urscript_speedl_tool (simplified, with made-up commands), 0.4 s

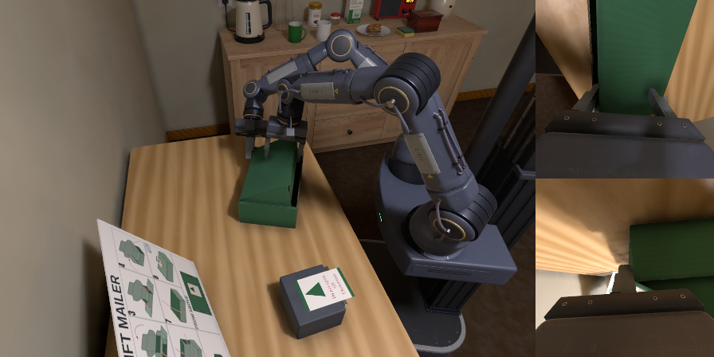R -69 690 849, -10 62 -78, 99 0 -13, 0. L 39 632 781, -11 99 1, -99 -11 13, 86. Base. Camera 758, -1 68 73, 100 1 0

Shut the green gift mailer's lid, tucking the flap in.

right: speedl(in_tool([-0.001, 0.001, 0.000, 0.00, 0.00, 0.00]), a=5)
right: rq_move(255)
left: speedl(in_tool([0.000, -0.078, -0.003, -0.38, 0.01, 0.00]), a=5)
left: rq_move(62)
set_base([0.000, 0.000, 0.000])
